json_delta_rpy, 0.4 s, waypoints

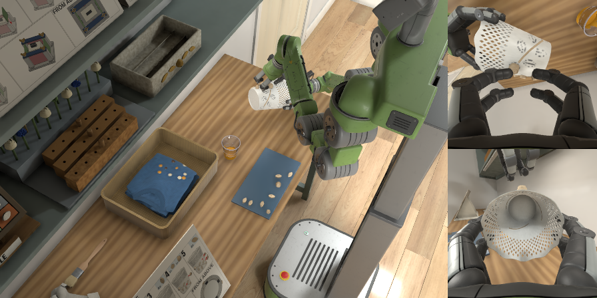R 438 -247 161, 57 81 14, 81 -58 5, 112, tips 18 -65 147, 18 64 147, -18 64 147, -18 -62 147. L 473 -187 255, 30 -17 -94, 43 90 -3, 28, tips 19 22 131, 18 -22 130, -18 -22 131, -18 22 131. Base. Camera -22 1138 1606, 28 -55 -78, -87 -49 3

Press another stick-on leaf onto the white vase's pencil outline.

{"right": {"position": {"x": -1.4, "y": 1.2, "z": 1.0}, "rotation": {"roll": 4.6, "pitch": 6.4, "yaw": 1.5}, "grip": 0.77, "thumb": {"thumb_x": -0.9, "thumb_y": 29.0, "thumb_z": 3.0}, "index": {"index_x": 1.0, "index_y": -40.0, "index_z": 1.0}, "middle": {"middle_x": 1.0, "middle_y": -41.0, "middle_z": 1.0}, "ring": {"ring_x": 1.0, "ring_y": 37.0, "ring_z": 1.0}}, "left": {"position": {"x": -53.3, "y": 98.6, "z": -35.7}, "rotation": {"roll": 0.5, "pitch": 2.3, "yaw": 33.1}, "thumb": {"thumb_x": 0.0, "thumb_y": -0.1, "thumb_z": 0.0}, "index": {"index_x": 0.0, "index_y": -0.6, "index_z": 0.1}, "middle": {"middle_x": 0.0, "middle_y": 0.2, "middle_z": -0.1}, "ring": {"ring_x": 0.0, "ring_y": 0.1, "ring_z": -0.1}}, "base": {"forward": -0.1, "left": 0.0, "turn_left": 0.0}}
